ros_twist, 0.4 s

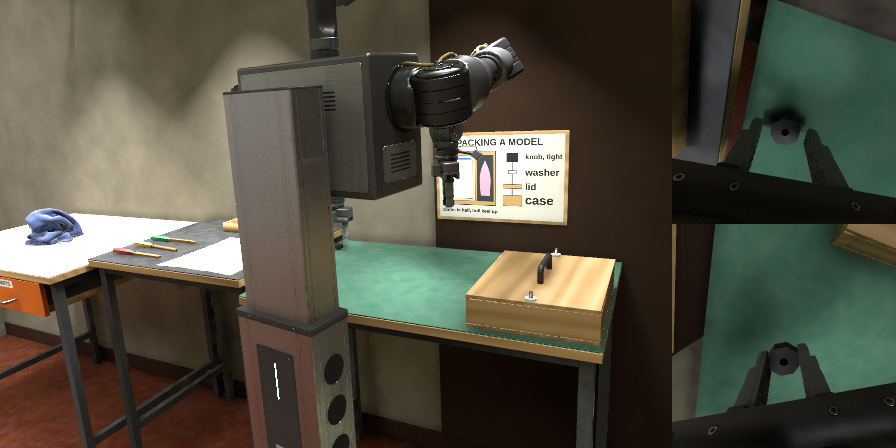R 551 -8 199, 0 -1 -100, -77 -64 0, 30. L 543 418 30, 0 0 -100, 21 -98 0, 48. Base. Camera -871 -775 535, 74 63 -23, 63 -77 -7

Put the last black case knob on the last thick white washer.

right_twist: {linear: {x: 0.000, y: 0.000, z: 0.000}, angular: {x: 0.00, y: 0.00, z: 0.00}}
right_gripper: {position: 0.000}
left_twist: {linear: {x: 0.000, y: -0.001, z: -0.021}, angular: {x: 0.00, y: 0.00, z: 0.00}}
left_gripper: {position: 0.048}
cmd_vel: {linear: {x: 0.000, y: 0.000}, angular: {z: 0.000}}
